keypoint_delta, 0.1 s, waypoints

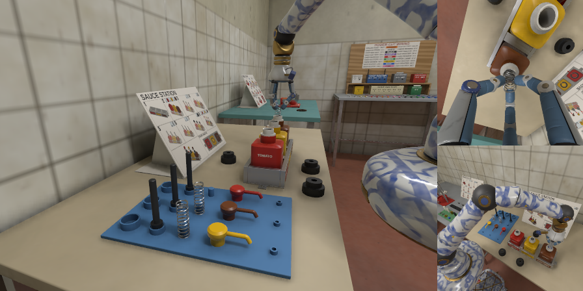R 227 115 913, -2 100 3, -94 -3 34, 19, tips 0 -18 146, 15 8 146, -15 9 146. Base. Camera 314, 0 29 96, 100 2 0

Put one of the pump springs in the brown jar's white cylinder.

R500518500487499504515500494t500505498i494496497m507497497 B500500500
